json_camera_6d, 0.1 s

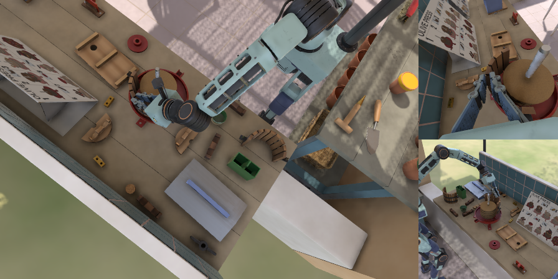R -231 -132 837, -69 -26 68, 59 -75 31, 11. Base. Camera 1019, 16 -25 -96
{"arm": {"position": [-0.231, -0.132, 0.837], "rotation": [-0.428, -0.608, -0.669, 0.586, -0.750, 0.306], "gripper": 0.011}, "base": [0.000, 0.000, 0.000]}

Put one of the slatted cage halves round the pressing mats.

{"arm": {"position": [-0.228, -0.134, 0.848], "rotation": [-0.429, -0.606, -0.669, 0.591, -0.749, 0.299], "gripper": 0.000}, "base": [0.000, 0.000, 0.000]}
